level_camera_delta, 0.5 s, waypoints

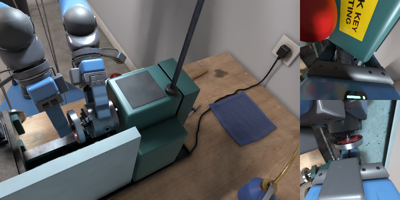R -123 481 283, 39 83 -39, 43 -54 -72, 9. L -51 483 329, 29 56 -77, 29 -82 -49, 81. Camera 682, 11 78 62, 99 -14 0

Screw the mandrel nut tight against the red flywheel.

R500500499507500503491 L500500500500500499490
